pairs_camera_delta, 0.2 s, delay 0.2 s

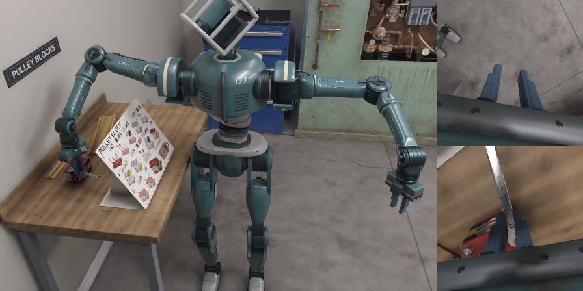R -572 99 1607, 4 83 56, -44 52 -73, 14. L 611 209 1340, 4 83 56, 46 48 -75, 26. Base. Camera 1042, -4 -83 -56

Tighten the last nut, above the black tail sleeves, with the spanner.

R: position x=-6 y=+5 z=-7 rotation rx=+0.5 ry=+11.5 rz=+7.7 grip=-14 | L: position x=+0 y=+0 z=+0 | base forward=+0 left=+0 turn_left=+0.0
